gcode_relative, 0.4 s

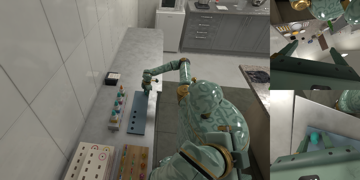R 274 -562 852, 0 0 -100, -27 96 0, 45. L 182 264 1436, -84 -25 -48, -5 -84 54, 110. Base. Camera 483 421 1846, -8 -72 -69, -99 11 0

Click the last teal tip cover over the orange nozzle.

T1 G91 G1 X-0.4 Y-0.8 Z0.3 A0.0 B0.0 C0.0 S18.0
